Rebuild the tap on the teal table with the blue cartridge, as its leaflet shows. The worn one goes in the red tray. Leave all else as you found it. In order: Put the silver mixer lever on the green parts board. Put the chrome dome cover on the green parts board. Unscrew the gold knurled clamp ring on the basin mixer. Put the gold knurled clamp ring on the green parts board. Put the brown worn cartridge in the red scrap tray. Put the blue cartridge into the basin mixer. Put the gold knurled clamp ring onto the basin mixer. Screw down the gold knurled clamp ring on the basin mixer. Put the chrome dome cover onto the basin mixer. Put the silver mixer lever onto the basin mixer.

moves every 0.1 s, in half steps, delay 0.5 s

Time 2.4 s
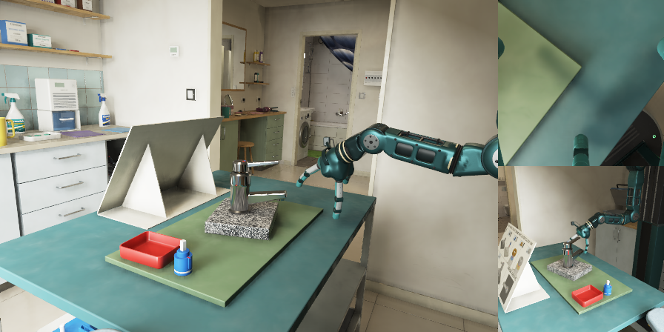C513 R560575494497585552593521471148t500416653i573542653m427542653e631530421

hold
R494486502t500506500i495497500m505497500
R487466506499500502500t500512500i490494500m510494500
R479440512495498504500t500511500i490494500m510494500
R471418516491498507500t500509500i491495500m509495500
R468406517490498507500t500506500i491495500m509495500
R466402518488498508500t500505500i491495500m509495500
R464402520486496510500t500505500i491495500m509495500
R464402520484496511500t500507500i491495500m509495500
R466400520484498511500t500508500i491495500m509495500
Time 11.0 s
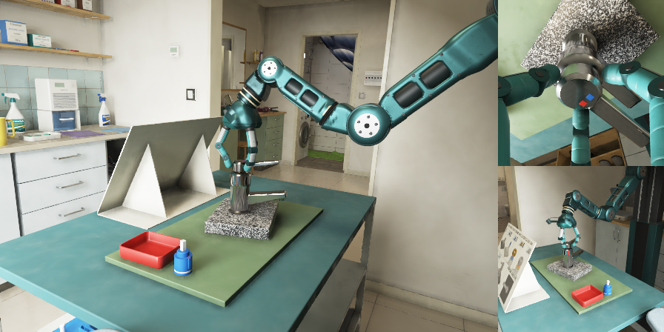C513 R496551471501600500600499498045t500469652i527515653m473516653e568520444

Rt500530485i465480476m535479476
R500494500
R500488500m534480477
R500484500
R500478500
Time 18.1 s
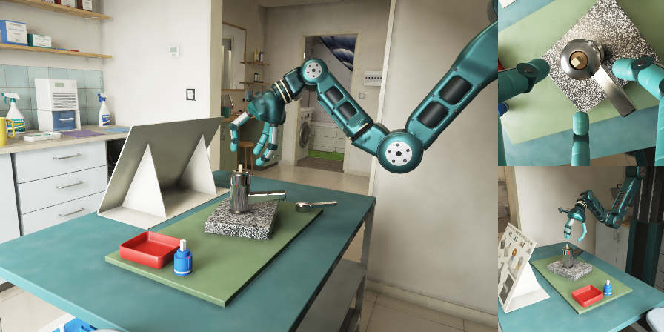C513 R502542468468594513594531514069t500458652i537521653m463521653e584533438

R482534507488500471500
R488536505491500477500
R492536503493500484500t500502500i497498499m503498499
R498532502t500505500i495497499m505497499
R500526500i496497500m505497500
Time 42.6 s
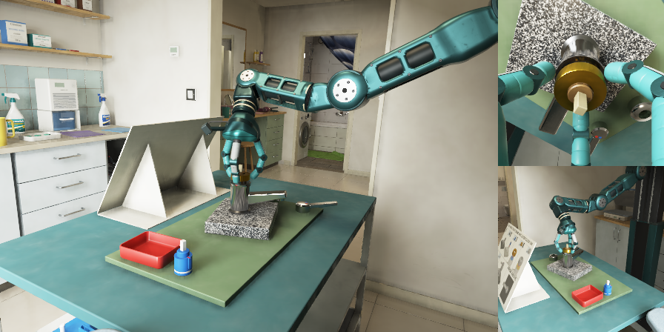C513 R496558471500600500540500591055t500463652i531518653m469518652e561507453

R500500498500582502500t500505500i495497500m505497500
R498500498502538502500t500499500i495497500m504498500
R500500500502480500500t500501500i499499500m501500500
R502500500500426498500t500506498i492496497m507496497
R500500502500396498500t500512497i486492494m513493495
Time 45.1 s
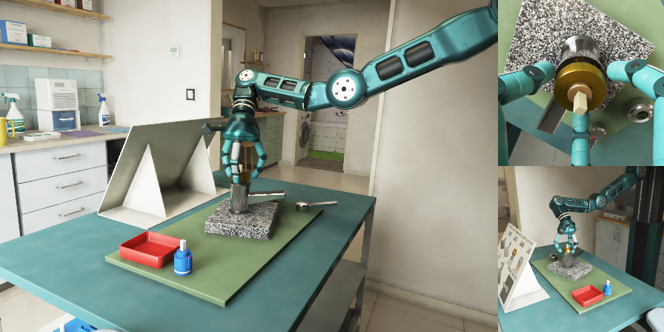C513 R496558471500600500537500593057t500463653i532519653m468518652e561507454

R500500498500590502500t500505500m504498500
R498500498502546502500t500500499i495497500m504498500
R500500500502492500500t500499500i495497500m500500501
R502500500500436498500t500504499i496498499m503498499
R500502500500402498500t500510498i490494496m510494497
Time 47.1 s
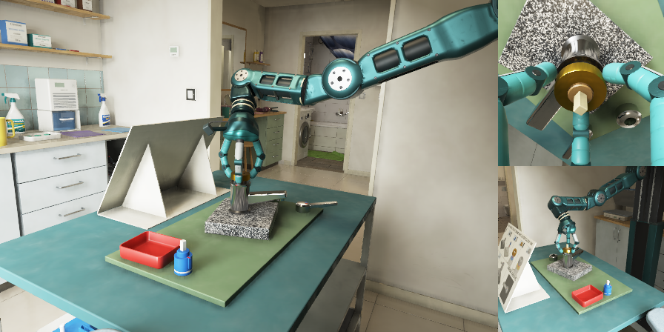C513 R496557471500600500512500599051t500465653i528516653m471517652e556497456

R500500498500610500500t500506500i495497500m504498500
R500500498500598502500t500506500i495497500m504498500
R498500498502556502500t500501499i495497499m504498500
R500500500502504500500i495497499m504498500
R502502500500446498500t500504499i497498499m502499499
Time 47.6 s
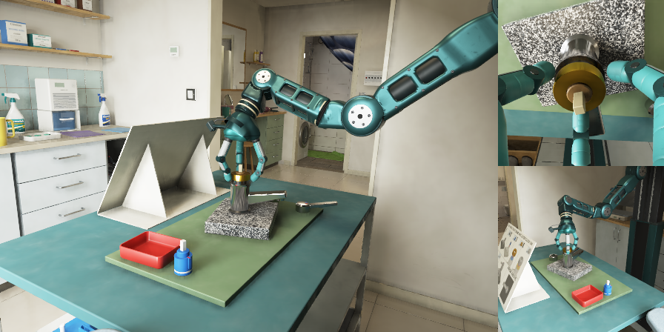C513 R496557471501600500587499550057t500463653i532519653m468519652e567516449

R502502500500406498500t500510498i491495497m508495497
R500500500500390500500t500515496i485491494m514492495
R500500500498388500500t500517494i483490492m516491493
R500500502498388500500m515491494
R500500500498392500500t500510497i489493496m510494496
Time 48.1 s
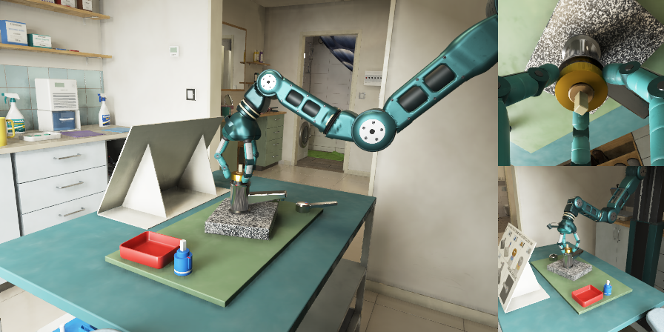C513 R496557471500600500600500495048t500467652i527516653m472516653e570521444

R500498500498400500500t500502500i498499500m502499500
R500500502500410500500t500499500i501500500m499500500
R500500500500436500500t500498500i501501500m499501500
R500498498500472498500t500498500i502501500m498501500
R500500500500516498500t500498500i502501500m498501500
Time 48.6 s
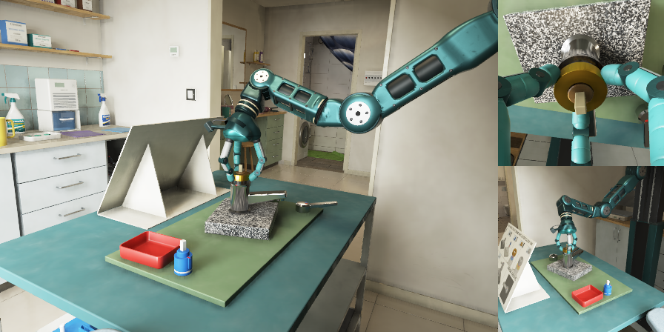C513 R496558471500600501565499576044t500469653i526515652m474515652e564512452

R500500500500556500500t500496500i504502500m496502500
R502500500500580500500
R502498500500596500500
R500500500500606500500
R500502498500610502500
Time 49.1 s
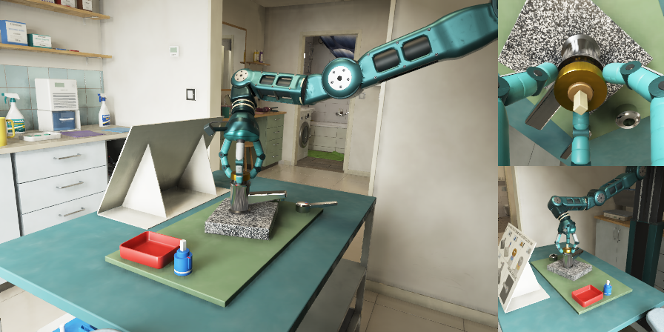C513 R496557471500600500505500600050t500466653i529517653m472516652e554494456

R500500498500612502500t500504499i497498499m502499500
R500500498500612500500t500506499i495497499m504498500
R500500498500604500500t500506500i495497500
R500500498502564500500t500505500m504498500
R500500498502524500500t500499500i496498500m504498500
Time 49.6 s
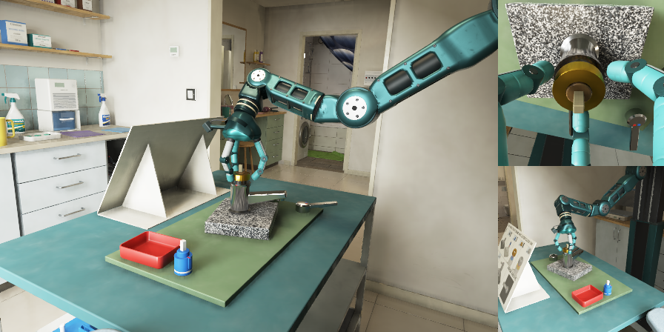C513 R496557471501600500571499570058t500462653i532519653m468518652e564512451

Rt500499500i499500500m504498500
Rt500506498i494496498m505497498
Rt500512496i488493495m512493495
Rt500516495i482490493m517490493
R500500500500474500500
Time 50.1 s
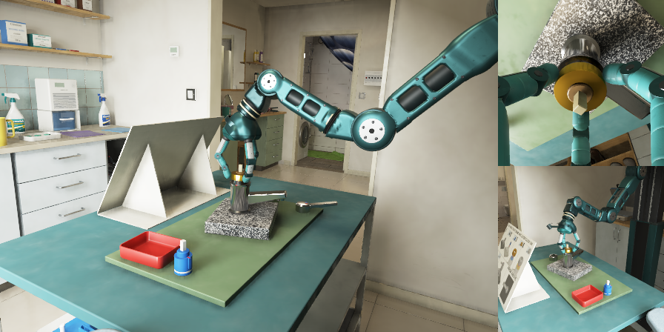C513 R496557471500600500599500486048t500468653i528516653m472516652e570522442

R500500500500430498500
R500500502500400498500
R502500502498390500500
R500500502498388500500
R500500502498388500500
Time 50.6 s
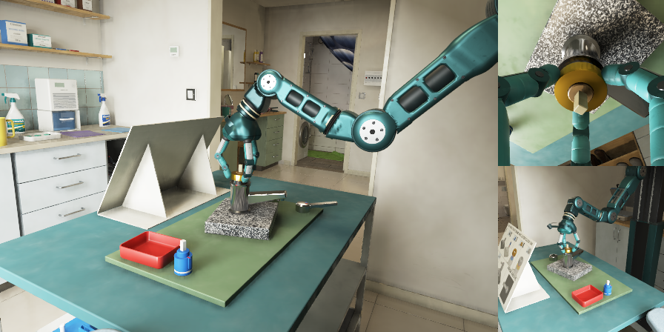C513 R496557470500600500599500486045t500469652i527515652m473515652e570522442

R500500500498394500500t500507498i491495497m508496497
R500500500500404500500t500499500i500500501m501500500
R500500502500416500500i501500500m499500500
R500500500500446500500t500499500i501501500m499501500
R500500498500484500500t500499500i502501500m498501500
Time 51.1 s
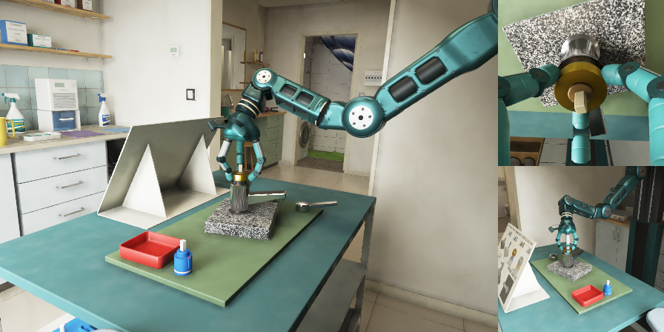C513 R496557471500600501568499573045t500469652i526515652m474515652e563510452

R500500500500528498500t500498500i502501500m498501500
R500500500500566500500t500496500i503502500m497502500
R502500500500586500500t500498500
R502500500500600500500t500499500
R500500500500608500500t500499500
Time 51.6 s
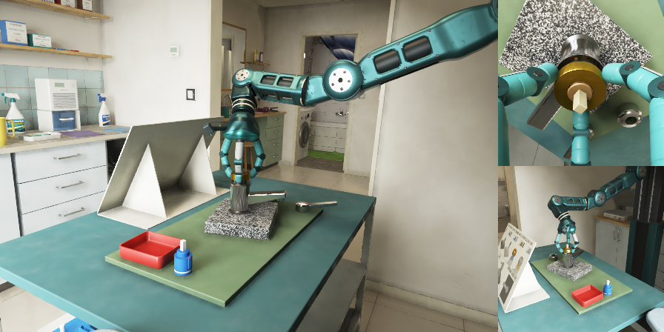C513 R496557471500600500506500600049t500467652i528516653m472516652e555495456

R500500498500610502500
R500500498500610502500t500505500i495497500m504498500
R500500498500612500500
R500500498500594500500t500505500i495497500m504498500
R498500498502550502500t500500499i495497500m501499500
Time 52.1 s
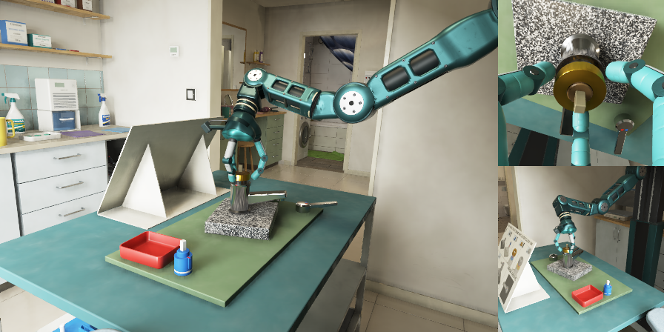C513 R496557471501600500569499573056t500464653i532518653m469518652e565513451

R500502498502498500500t500503499i496498498m503498499
R502502500500442498500t500508498i490494496m509495497
R500500500500404498500t500513496i484491493m515491494
R500500500500390500500t500515496i483490493m516491494
R500500500498388500500t500514495
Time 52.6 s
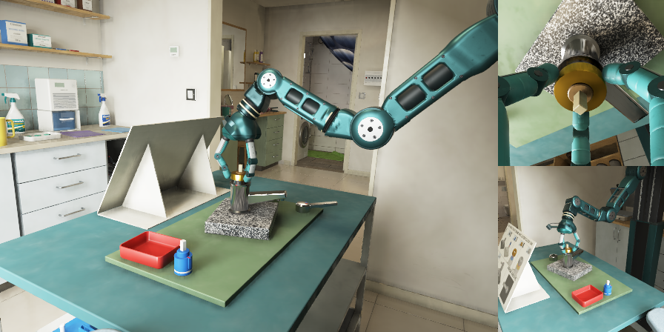C513 R496557471500600499600500493049t500467653i528516653m471517653e570521443

R500500500498388500500
R500500500498392500500t500508497i490494496m509495497
R500498500500402500500t500501500i498499500m502499500
R500500500500412500500t500499500i501500500m499500500
R500500500500440500500t500499500i501501500m499501500
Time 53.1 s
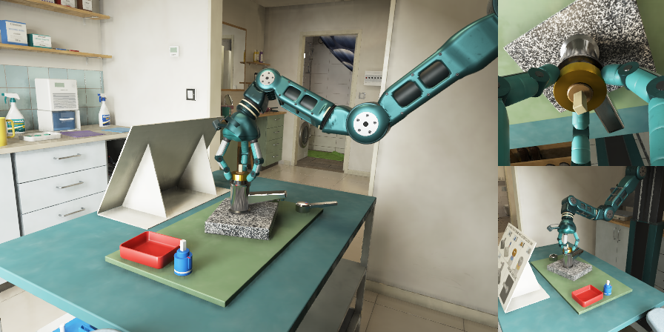C513 R496557471500600501584499554045t500469652i526515652m474515652e566515450

Rt500498500i502501500m498501500
R500500500500520498500t500498500i502501500m498501500
R500498500500560498500t500497500i503502500m497502500
R500500500500582500500
R502500498500596502500
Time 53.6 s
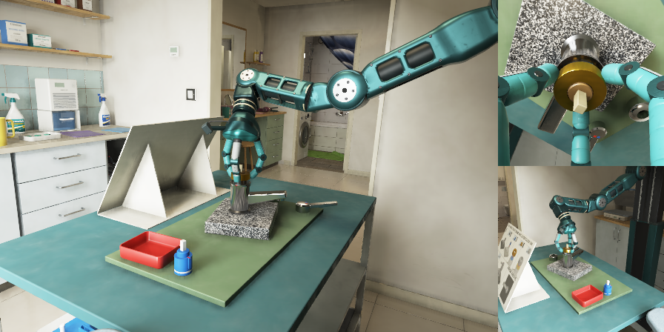C513 R496557471500600500516500599047t500467652i527516653m473516652e556499456

R502500500500606502500m499501500
R500500498500612500500
R500500498500612500500t500503500i496498500m503498500
R500502498500610500500t500505500i495497500m504498500
R500502498500600500500m504498500
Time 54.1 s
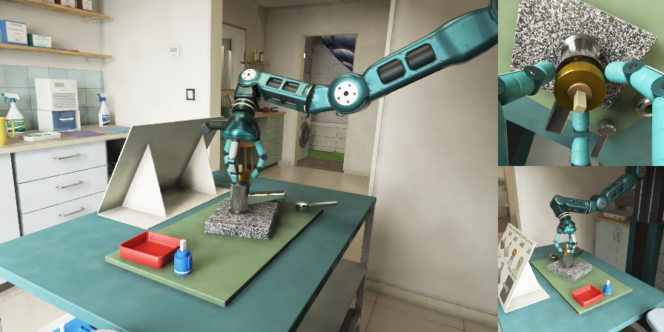C513 R496557471501600500549500587055t500463652i531518653m469518652e562509453

R498500498502560502500t500505500i495497500m504498500
R500500500502510500500t500499500i499499500m504498500
R502500500500452498500t500502499i495497498m503498499
R502500500500410498500t500508497i489493495m509495496
R498500502500390500500t500514496i483490493m514492494
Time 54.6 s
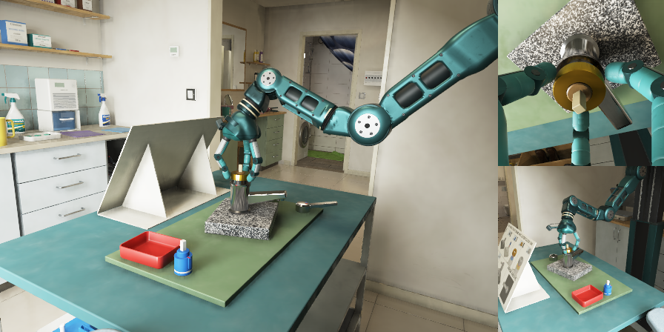C513 R496557471501600500599500513051t500466652i529517653m471517652e569520445

R498500500498388500500t500515495i482490492m515491493
R500498500498388500500i483490493
R500498500498390500500t500509497i488493495m511494496
R500498500498400500500t500503499i496498499m503498499
R500498500500410500500t500499500i501500500m499500500
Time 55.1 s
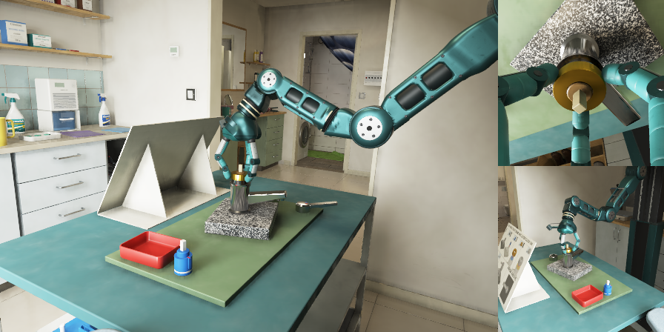C513 R496557471501600500598499521046t500467652i527516653m473516652e569520446

R500498500500432500500t500499500i501501500m499501500
R500498498498468500500t500498500i501501500m498501500
Rt500498500i502501500m498501500
R500500500500500500500t500497500i503502500m497502500
Rt500498500m498501500
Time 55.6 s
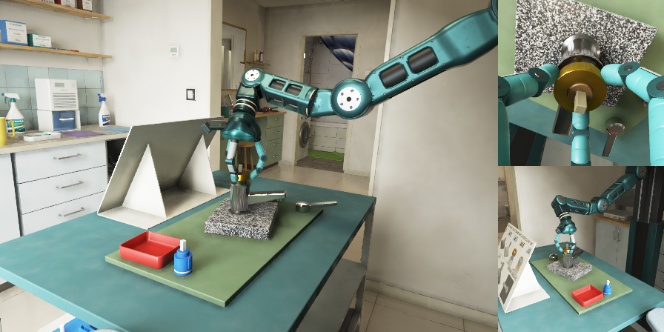C513 R496557471500600500526500596046t500468652i527516652m473516652e557499455

Ri502501500m498501500
R500500500500520500500t500499500
R500500500500554500500
R502502500500578500500t500502500i498499500m501499500
R502500500500594500500t500505500i495497500m504498500
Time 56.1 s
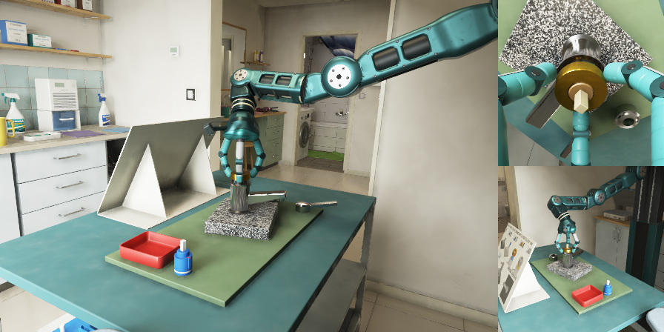C513 R496557471500600500504500600054t500464652i530518653m470518652e554494456

R502500500500600500500
R500500498500568502500t500505500i495497500m504498500
R500500498500522502500t500499500i495497500m504498501
R500500500500464500500t500499500i499500500m501500501
R500502502500416498500t500505498i493496497m505497498
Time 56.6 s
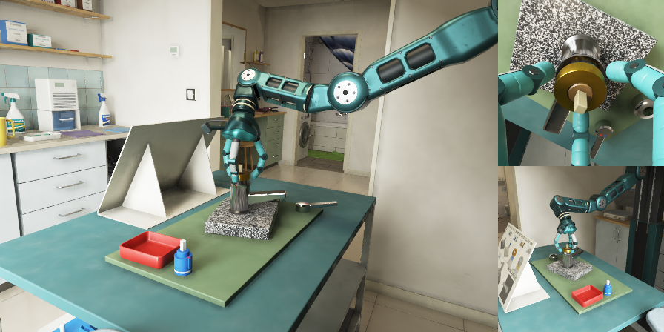C513 R496557471500600500537500593056t500463652i531518653m469518652e560504454

R498502500500402500500t500512497i487492494m511493495
R498500500500408500500t500516495i482490492m516490492
R500496498500426500500m516491493
R502488498500460500500
R500486500500488500500
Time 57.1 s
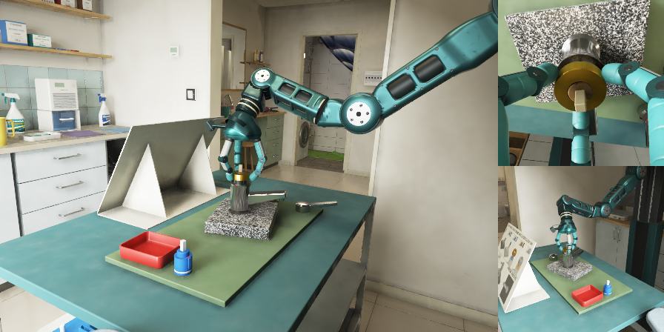C513 R496557471500600500562500578048t500466653i527516653m472516653e562509453

R500490500
hold
hold
hold
R500494500500508500500
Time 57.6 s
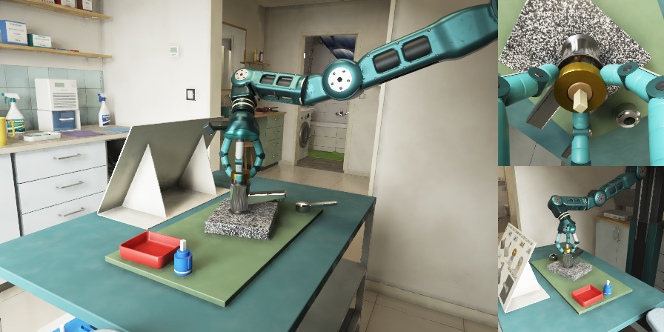C513 R496556471500600500504500600045t500468652i526515652m474515652e555495456

R500490500500518500500
R500486500500526500500
R500482500500532500500
R500480500500536500500
R502480500500538500500
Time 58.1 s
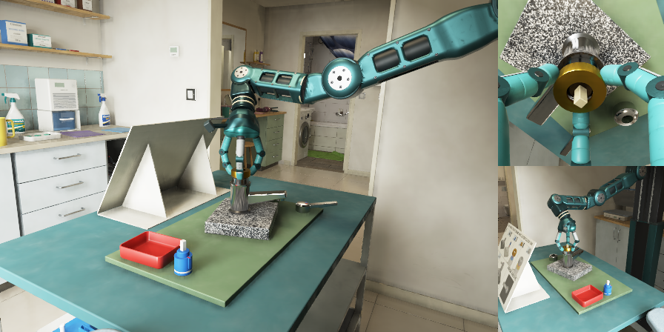C513 R496555471500600500507500600045t500468652i526515652m474515652e555496456

R500476498500534500500
R500474494500526502500
R499478478502510504500
R497486458503498508500
R494508439507490518500
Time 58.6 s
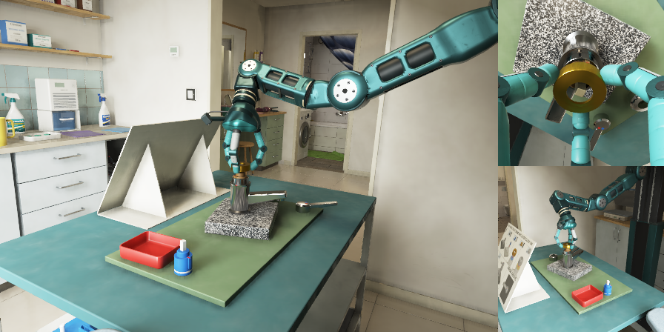C513 R496551471500600500532500595045t500468652i526515652m474515652e558502455

R495528429508486527500
R497542430508482529500
R497546432508482529500
R495556429507480520500
R493564425503476508500
